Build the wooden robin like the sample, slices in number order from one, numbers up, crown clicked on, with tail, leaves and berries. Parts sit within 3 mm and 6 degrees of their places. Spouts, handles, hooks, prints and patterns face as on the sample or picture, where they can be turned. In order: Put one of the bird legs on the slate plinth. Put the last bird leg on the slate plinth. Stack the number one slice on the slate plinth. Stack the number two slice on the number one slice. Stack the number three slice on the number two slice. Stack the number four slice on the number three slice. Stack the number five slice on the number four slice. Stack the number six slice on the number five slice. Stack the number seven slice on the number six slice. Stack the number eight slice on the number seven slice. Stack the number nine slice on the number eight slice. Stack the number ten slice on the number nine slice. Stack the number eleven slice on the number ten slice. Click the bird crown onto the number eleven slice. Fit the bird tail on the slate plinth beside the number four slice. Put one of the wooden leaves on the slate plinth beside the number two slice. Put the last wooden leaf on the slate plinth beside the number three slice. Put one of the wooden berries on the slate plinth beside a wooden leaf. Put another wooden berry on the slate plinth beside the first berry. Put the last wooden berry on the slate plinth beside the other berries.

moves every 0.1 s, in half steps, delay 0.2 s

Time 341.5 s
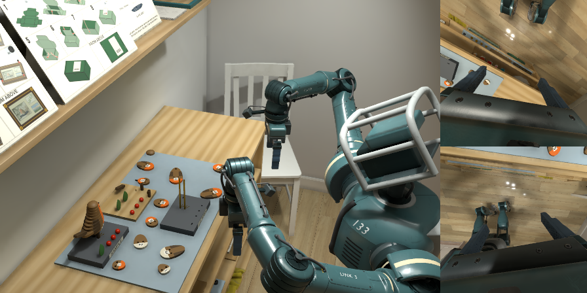C532 R541702554501600500497500600110e597660602 L511719484500600500503500400110e532677413

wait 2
L496502502502500501500
L488504507504500505500
L479504510508502510500
L470504516512502515500
L465506520514502519500
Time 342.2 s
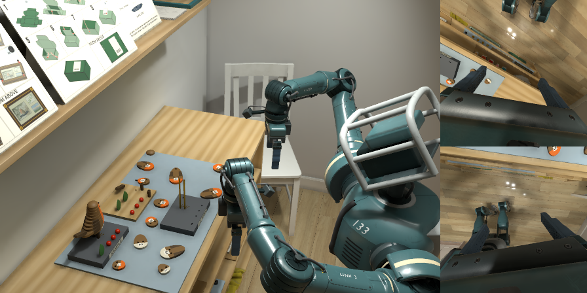C532 R541702554501600500497500600110e597660602 L509719485497600502503502400110e532677413

L457504524516504523500e494518494
L450502529519506525500e493524493
L445498533522506529500e494524491
L439492534523508534500e495522489
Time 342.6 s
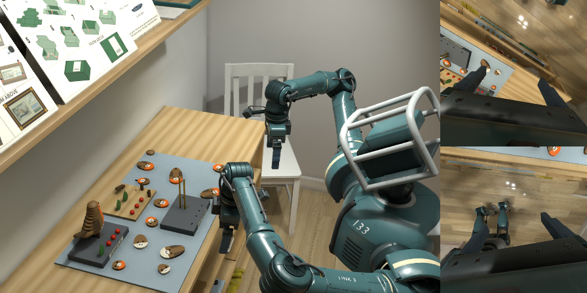C532 R541702554501600500497500600110e597660602 L500720490481597515499515401110e531681411

L435484536525510538500e496524488
L433474539527512542500e496526488
L433466539527514547500e497530483
L437454540526516551500e497532483
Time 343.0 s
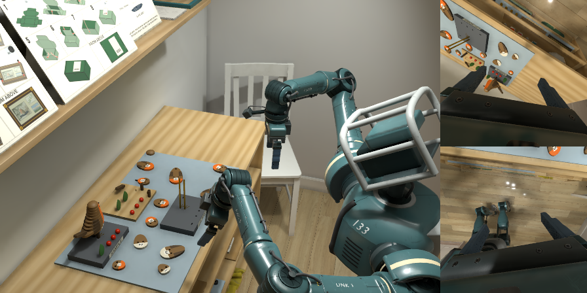C532 R541702554501600500497500600110e597661602 L486717498457584534485531406110e530686409

L443444539526520555500e498534482
L451436537526522558500e499536480
L462428535526524563500e499542480
L479420532523526566500
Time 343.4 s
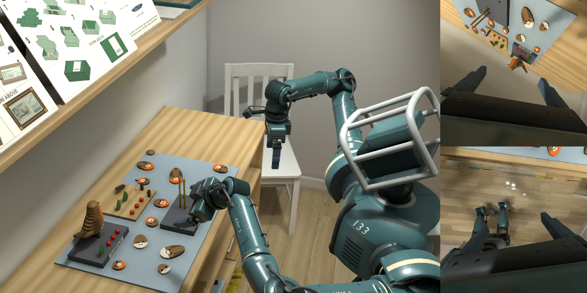C532 R541702554501600500497500600110e597661602 L474708505438558552463537415110e530691407

L495416526519528568500
L513414521516530570500
L529412510511532577500e506534473
L549410499503532586500e509520468
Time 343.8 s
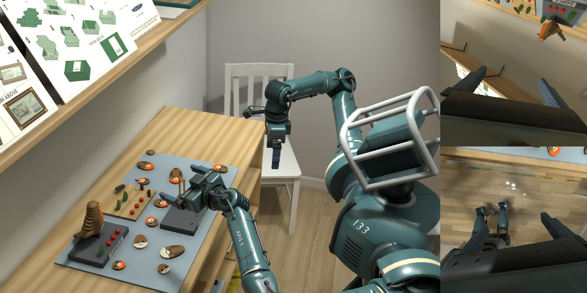C532 R541702554501600500497500600110e597660603 L471688512433511574428519433110e530701402

Re498502499 L567418489495532590500e515504459
L582434482485534591500
L590456476475534592500
L592484470467532589500
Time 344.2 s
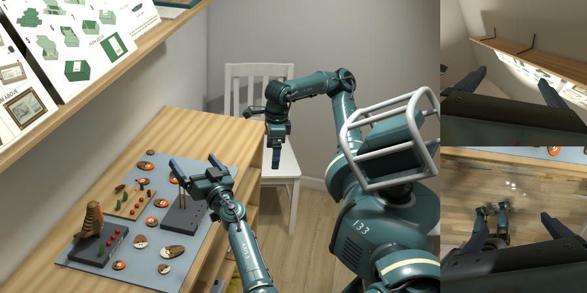C532 R541702554501600500497500600110e597661603 L483672511454479586418473450110e532703396

L591512464460532586500e530470448
L583540459452532579500e531472453
L569566447446530574500e534474453
L552582436443526568500e535476454
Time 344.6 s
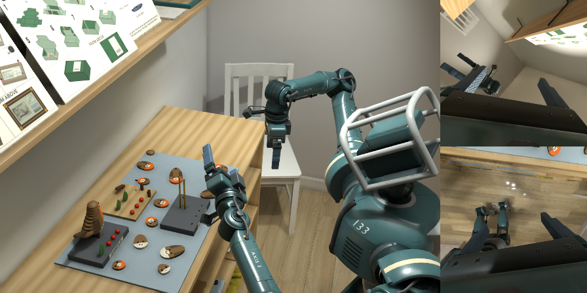C532 R541702554501600500497500600110e597661603 L502671504489486598447417482110e537698385

L538592425440524561500e536478457
L523598412437522554500e535482461
L509596400436518549500e536484464
L498590388435512543500e537484467
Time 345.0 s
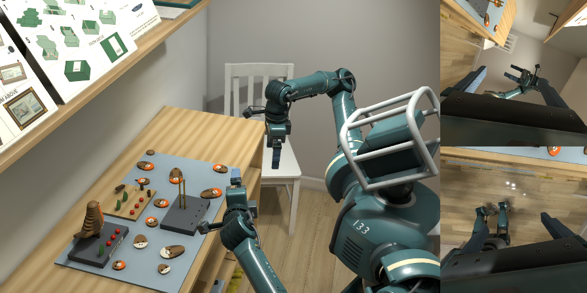C532 R541702554501600500497500600110e597661603 L513692487505534594498406534110e547692373

L490580381435510536500e538482468
L487568376438506528500e536486471
L483556374441502523500e534490474
L485544375443500520500e532492478
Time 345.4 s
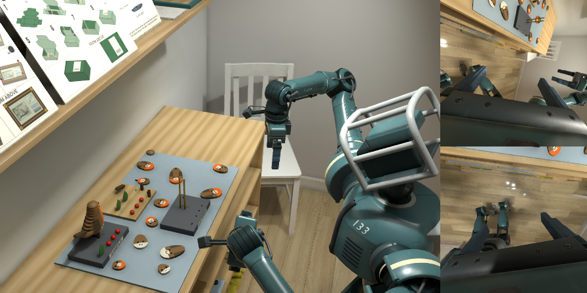C532 R541702554501600500497500600110e597661603 L512707466497569572523430568110e553690367

L488532381448498516500e529492481
L489522390453496512500e527496482
L492514396457494510500
L496508408464494507500
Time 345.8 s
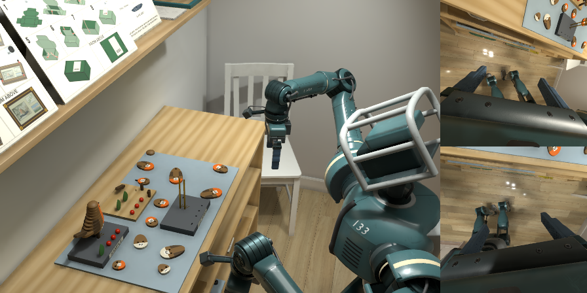C532 R541702554501600500497500600110e597661602 L509716439485590540530465589110e561688362

L499504422469494503500
L500502438474494502500
L502500451479494503500
L502500465486496503500
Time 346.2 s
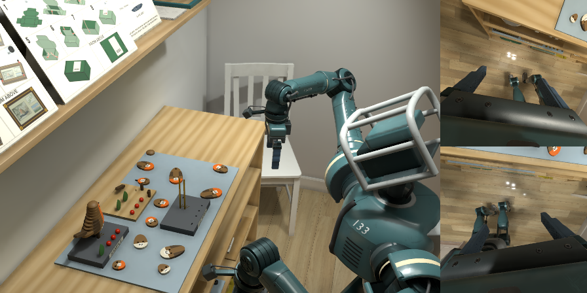C532 R541702554501600500497500600110e597661603 L508718419479597513526493596110e566687358

L500498478492498502500
L501500491
L501500498
hold
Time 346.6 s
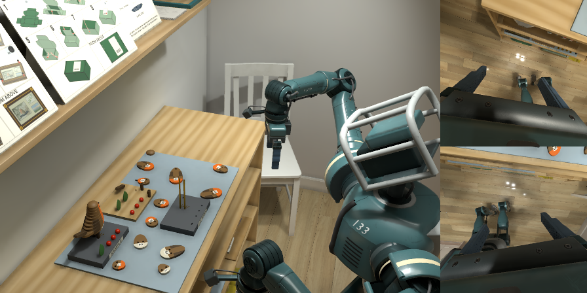C532 R541702554501600500497500600110e597661603 L508718414478597506524500597110e568687358

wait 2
B501498499
B502495497
B504492495
L499500502 B505489493
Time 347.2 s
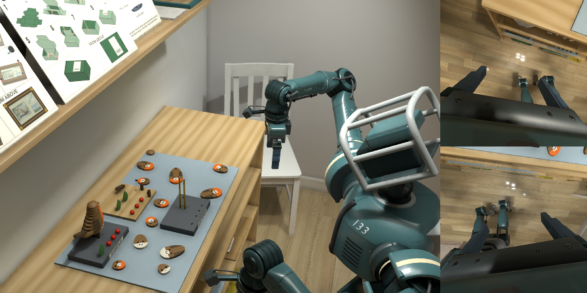C532 R541701555501600500497500600110e597661603 L508718414478597506524500597110e568687358

B506486491
B507483489
B509480487
B510477485
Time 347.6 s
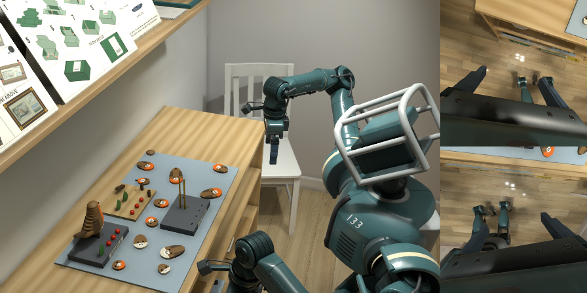C532 R540701563501600500500500600110e598661610 L503718423478597506527500596110e561687366

B511475484
B512472482
B513470481
B513468480
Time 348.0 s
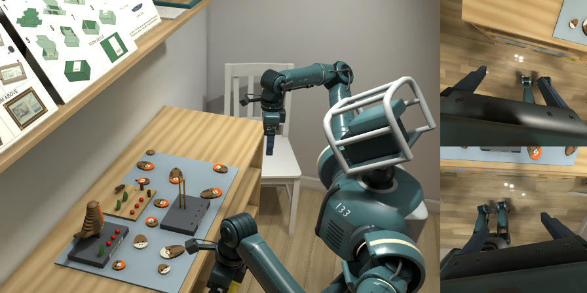C532 R540701577501600500505500600110e599661621 L496718439478597507532500595110e551687379

B514467479
B515465477
B516463476
B516462476
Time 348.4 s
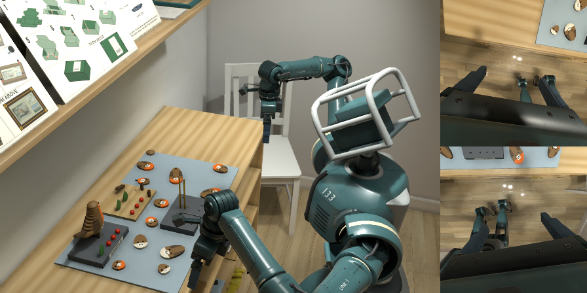C532 R540701596501600500511500599110e601661636 L487718461479597509538500593110e538687397

B516461475
B517461475
B517460475
B517460474
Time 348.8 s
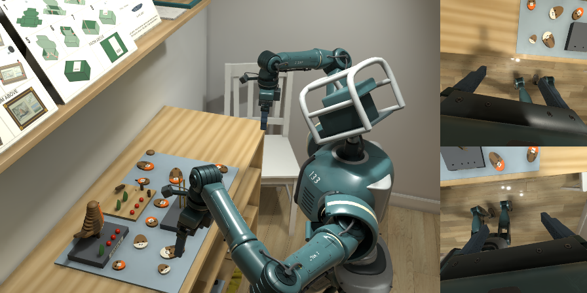C532 R541701618501600500519500598110e606661653 L478718487480597510544500590110e524687420

B517459474
B517460474
B517460475
B516461475
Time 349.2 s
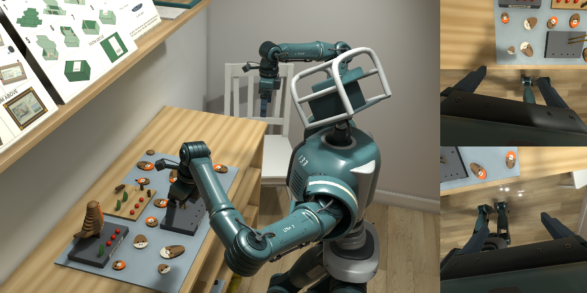C532 R544702641501600500526500597110e611661670 L471718515480597512551500586110e512687444

B516462476
B516463476
B515464477
B514466478
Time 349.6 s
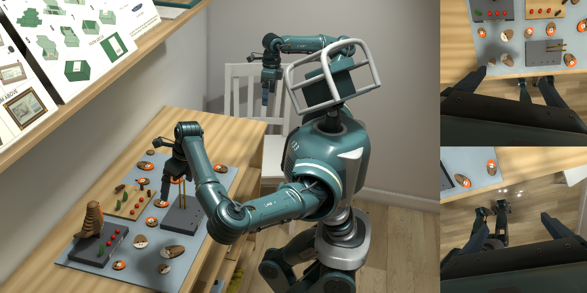C532 R549702662501600500533500594110e618661687 L467718542481597513557500582110e503687468

B514468480
B513470481
B512472482
B511475483
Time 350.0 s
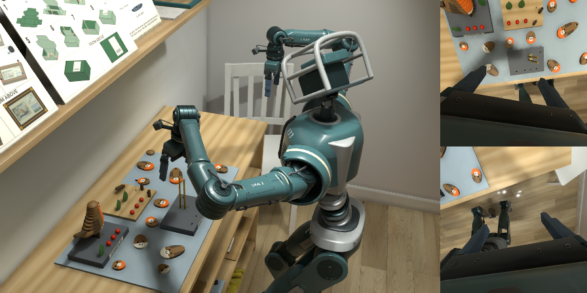C532 R553702677501600500538500592110e623661697 L465718563482597514562500579110e497687485

B510477485
B509480487
B508482489
B506485491
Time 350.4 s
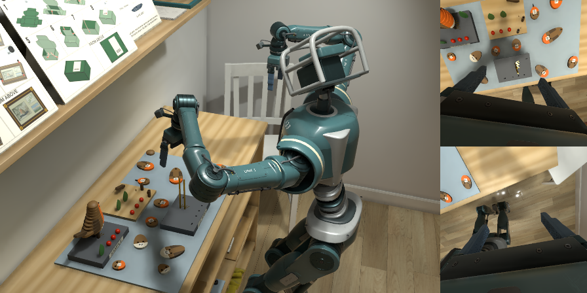C532 R558702691501600500543500590110e629661707 L464718580483597515566500575110e492687502

B505488493
B504492494
B503495496
hold
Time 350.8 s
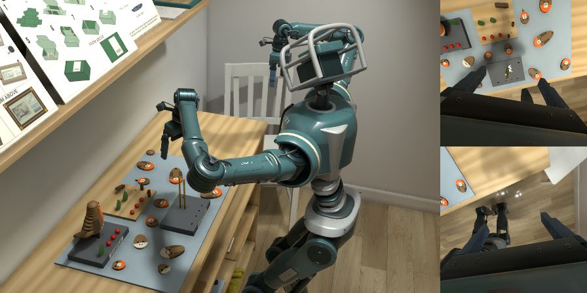C532 R561702699501600500545500589110e633661714 L464718591483597515568500574110e490687513

hold
hold
L488520504502498501460
L472544510503498502460
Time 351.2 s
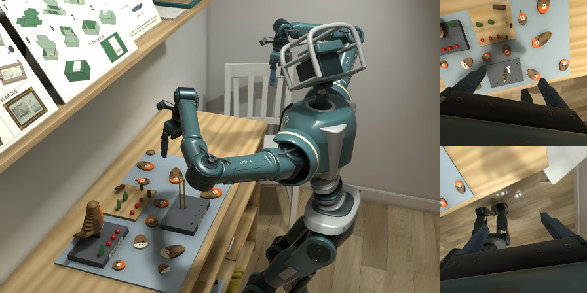C532 R561702699501600500546500589110e633661715 L464718592483597516568500573110e489687514

L454572515506494506460
L441590521508488510460
L434602523510486514460
L432606522512486515460
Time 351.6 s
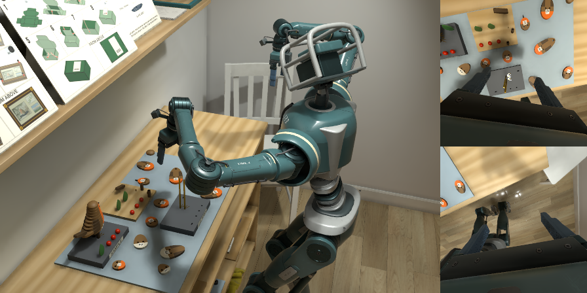C532 R561702699501600500546500589110e633661715 L457729594480596518565500576088e488691514

L436608520512486515460e491532511
L440604518510488514460
L451588516507490512500
L466570511504494508500
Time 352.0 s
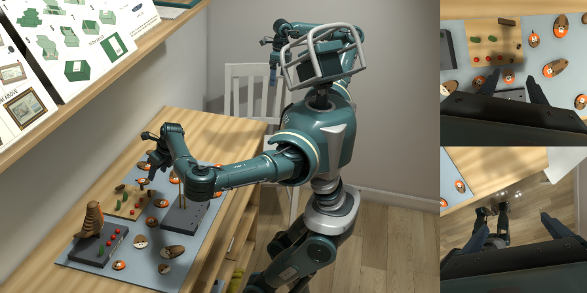C532 R561702699501600500546500589110e633661715 L441754599467592523556500583048e486700517

L481548507504496505500
L493532503
L499516502
hold
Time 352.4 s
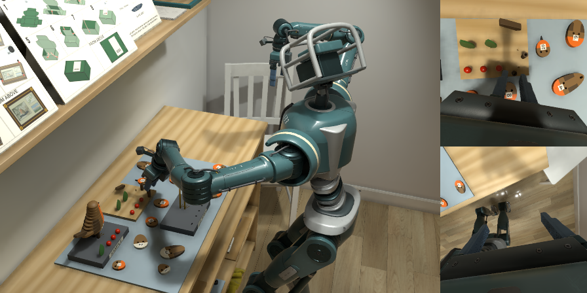C532 R561702699501600500546500589110e633661715 L436765601463590523553500585026e484704519

hold
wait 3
L496482502499488502500
L493466507499472502500
L489464519500456500500
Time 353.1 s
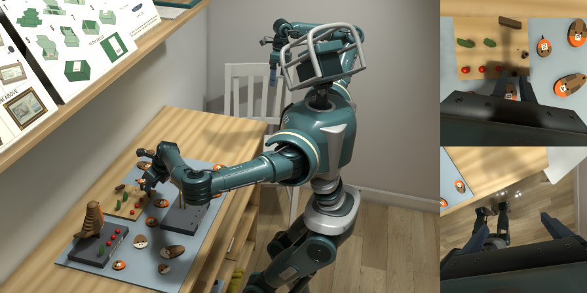C532 R561702699501600500546500589110e633661715 L436767601463590524553500585026e484705520

L487474530500444500500
L483486537501436503500
L485498538501436503500e476490583
L487510534499436502500e480496588
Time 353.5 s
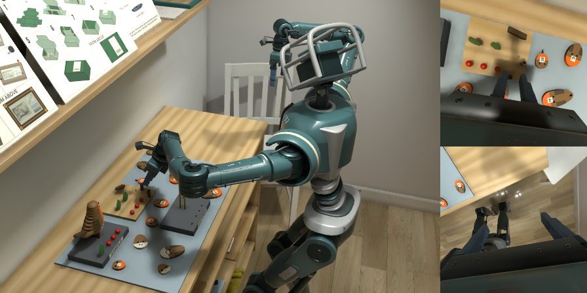C532 R561702699501600500546500589110e633661715 L434760606457590509520500598026e479703532

L489516531499436502500
L492526523500440500500
L496532517500448500500
L498530511502468501500
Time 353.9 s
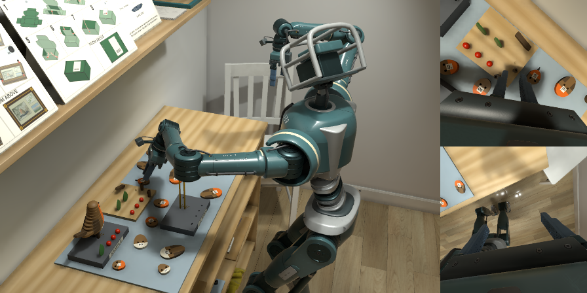C532 R561701699501600500546500589110e633661715 L431761612457590491479500598026e476703546

L499524504502486501500
L499512502
L500506500
hold
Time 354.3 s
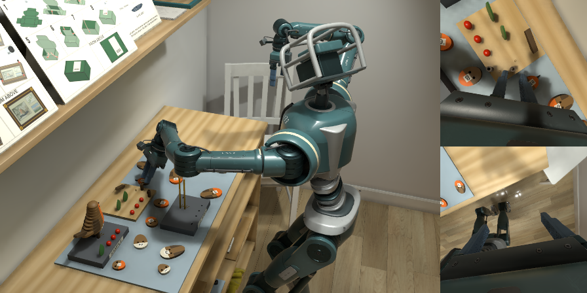C532 R561702699501600500546500589110e633661715 L430768615461590480454499589026e476707555

hold
hold
L501478496
L505458489
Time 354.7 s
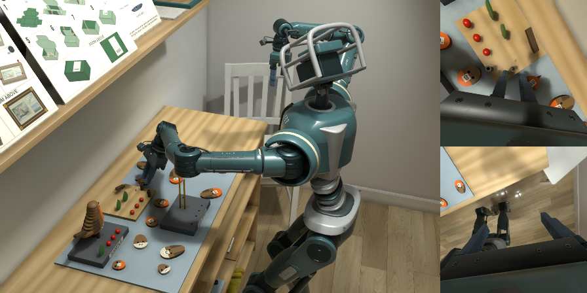C532 R561702699501600500546500589110e633661715 L430768615461590481454499589026e476707555

L514456468
L523470451
L524496446
L518520454
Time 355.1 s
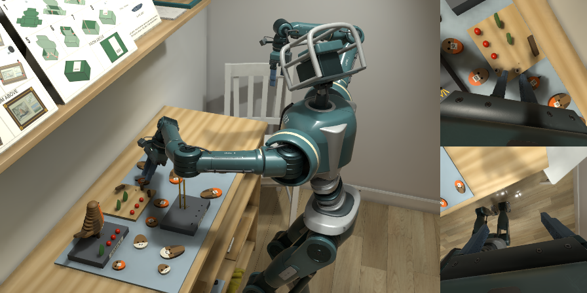C532 R561702699501600500546500589110e633661715 L433761608460590481454499589026e476703548

L511530473
L504524491
L503514499
hold
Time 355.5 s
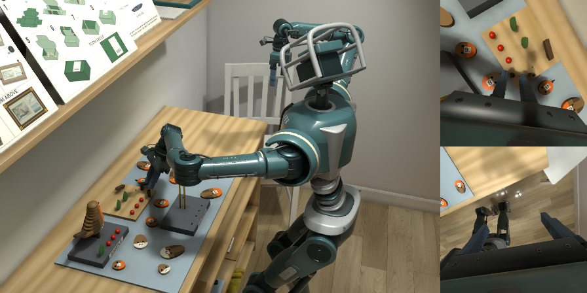C532 R561702699501600500546500589110e633661715 L436765602460590481454499589026e477705541

L499500502
hold
hold
hold
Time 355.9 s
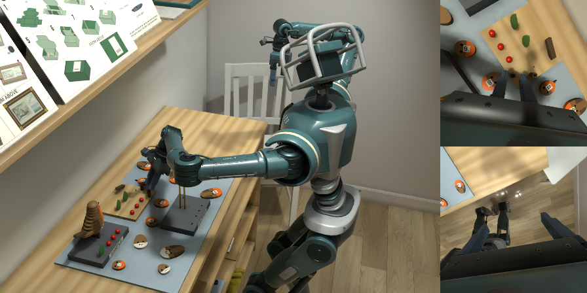C532 R561702699501600500546500589110e633661715 L436766602461590481454499589026e477705542

hold
L500520500
L500538500
L500542500
L500530500
L500516500
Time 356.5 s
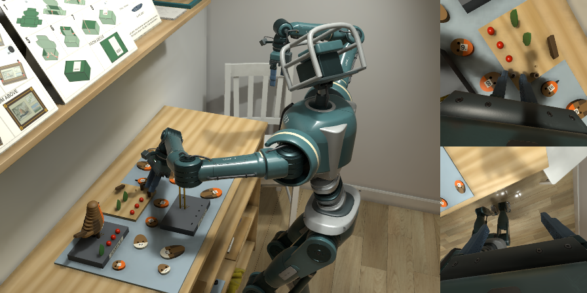C532 R561702699501600500546500589110e633661715 L436770602461590481454499589026e477707542

hold
hold
hold
hold
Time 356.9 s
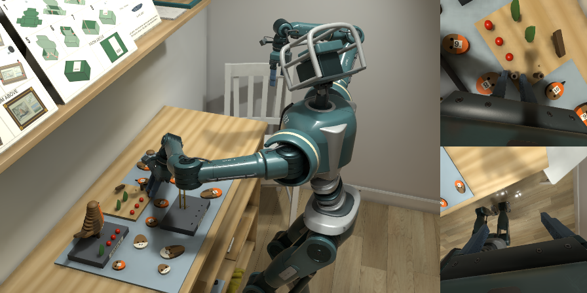C532 R561702699501600500546500589110e633661715 L436774602461590481454499589026e477709542

L500500500500500500482
hold
hold
hold
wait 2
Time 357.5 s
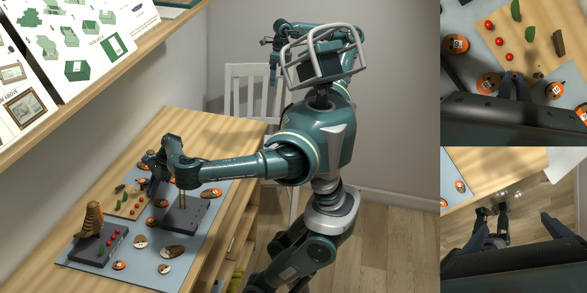C532 R561702699501600500546500589110e633661715 L436774602461590481454499589011e477709542

L500500500500500500495
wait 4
L500476500
L501450498500504500500e501470488
L508422496500522500500
L518404491500540500500
L533396479500556500500
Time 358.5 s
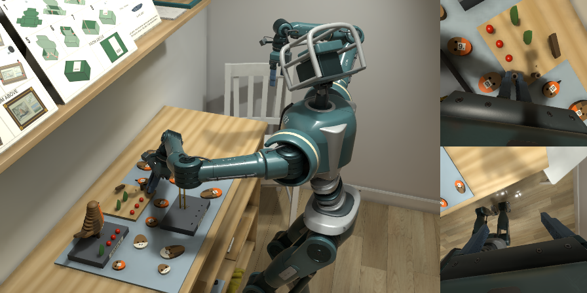C532 R561702699501600500546500589110e633661715 L436767602460590482457499590011e477704539

L550400468498564499500
L565410459498568499500
L577424453498568499500
L587440445501568498500
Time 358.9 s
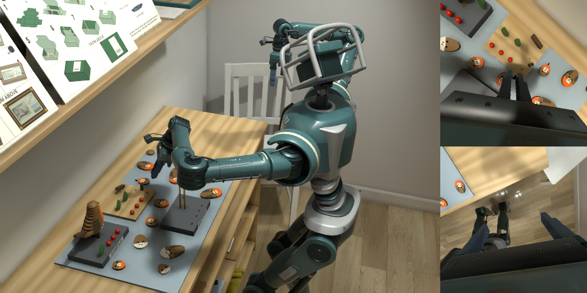C532 R561702699501600500546500589110e633661715 L445745597455589500498499600011e484697521

L588456443501564498500
L580476448498550499500
L567496458498534499500
L541512474499516497500
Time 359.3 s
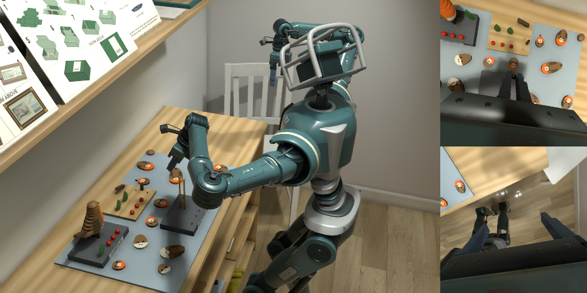C532 R561702699501600500546500589110e633661715 L461734587458589519540500592011e495697504

L518520488499506497500
L505514496
hold
L500500500
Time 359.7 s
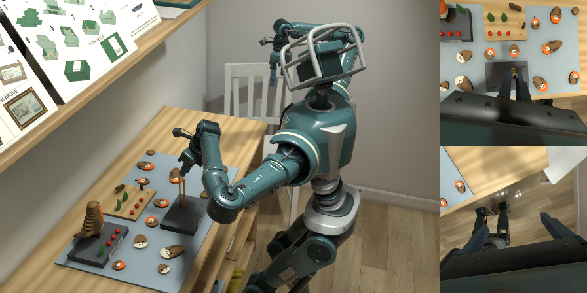C532 R561702699501600500546500589110e633661715 L470735581462589524554500584011e504700495

hold
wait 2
L500514500
L499528502502500501500
L498538499
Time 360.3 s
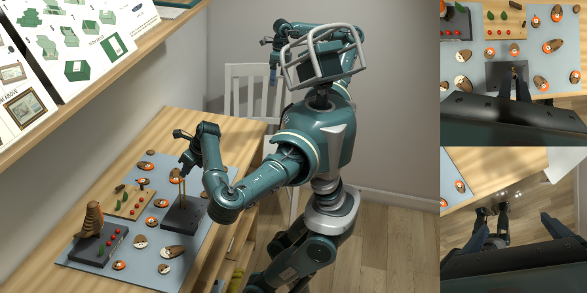C532 R561702699501600500546500589110e633661715 L470735580462589524554500584011e504700495

L500546500
L500562500
L500574500
L498580499
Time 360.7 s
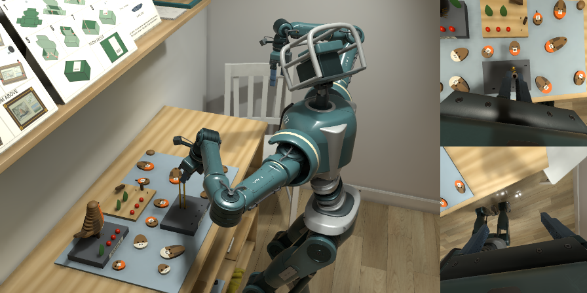C532 R561702699501600500546500589110e633661715 L470745581462589525554500584011e505703494

L498580499e494508501
L500576500e494508506
L500566500e491508506
L500550500
